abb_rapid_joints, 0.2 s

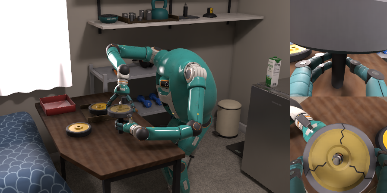R joints 120 34 -87 96 -94 58 -50, 496 124 150, 24 34 -91, 79 -61 -2, 126, tips 0 -81 142, 12 80 142, -12 80 143. L joints 36 39 -8 86 -58 70 -172, 498 133 73, 11 -99 -9, -99 -11 1, 25, tips 0 22 145, 12 -20 146, -12 -20 146. Torso joints 423. Base. Camera 1175 1773 893, -43 -84 -35, -89 45 1
T_ROB_R: MoveAbsJ [120.0,33.6,-87.1,95.8,-94.1,57.9,-50.5], vmax, fine, tool0;
T_ROB_R: g_MoveTo 126.1;
T_ROB_R: Set_thumb [0.0,-80.5,141.8];
T_ROB_R: Set_index [11.5,80.3,142.2];
T_ROB_R: Set_middle [-11.5,80.0,142.6];
T_ROB_L: MoveAbsJ [35.8,38.9,-8.0,86.1,-58.5,70.3,-171.9], vmax, fine, tool0;
T_ROB_L: g_MoveTo 25.3;
T_ROB_L: Set_thumb [0.0,22.1,145.1];
T_ROB_L: Set_index [11.5,-20.2,146.2];
T_ROB_L: Set_middle [-11.5,-20.4,146.0];
Set_torso [423.3];
Set_base [0.0,0.0,0.0];

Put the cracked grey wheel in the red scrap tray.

T_ROB_R: MoveAbsJ [122.9,34.7,-85.6,95.1,-90.1,59.9,-52.4], vmax, fine, tool0;
T_ROB_R: Set_thumb [0.0,-55.7,149.5];
T_ROB_R: Set_index [11.5,60.4,149.0];
T_ROB_R: Set_middle [-11.5,59.1,149.6];
T_ROB_L: MoveAbsJ [35.8,38.9,-8.0,85.9,-58.5,70.4,-172.0], vmax, fine, tool0;
T_ROB_L: g_MoveTo 10.6;
T_ROB_L: Set_thumb [0.0,-1.3,135.8];
T_ROB_L: Set_index [11.5,0.0,138.6];
T_ROB_L: Set_middle [-11.5,0.4,138.0];
